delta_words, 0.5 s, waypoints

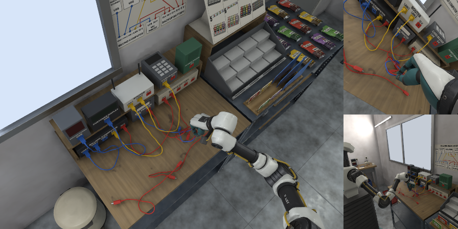R 157 1018 501, 2 100 -4, -73 5 68, 0, tips 16 41 125, 17 52 126, 6 45 63, -10 43 56, -22 42 51. Base. Camera 1967, 4 86 51, 100 -5 0

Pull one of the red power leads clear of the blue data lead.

R right 8 up 10 near 1 tipnear 1 tipright 3t501521491i503480491m500500501r500500500l501499500 B500501499
